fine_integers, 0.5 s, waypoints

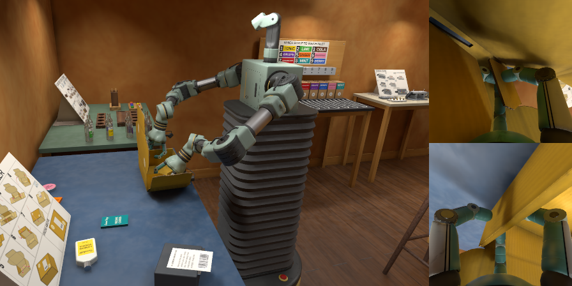R 549 -137 53, 30 1 -96, -5 100 0, 28, tips 0 -22 132, 19 11 133, -20 11 132. L 547 105 26, 69 5 -72, -8 100 -1, 0, tips 0 10 132, 5 -5 132, -5 -5 132. Base. Camera 692 1283 660, -29 -89 -35, -95 30 5
54888,-13749,5291,-783,28404,75,2841,0,-2240,13239,1875,1058,13273,-1967,1129,13223,54720,10453,2588,-970,23731,274,0,0,954,13172,464,-513,13179,-545,-504,13195,0,0,0

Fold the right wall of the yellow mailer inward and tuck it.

56570,-13646,3415,-651,24262,221,1308,0,-1638,13247,1096,654,13288,-1236,767,13228,54814,10591,2028,-985,23515,386,1460,0,-887,11599,-1568,895,10842,1615,937,10765,-6,2,-1
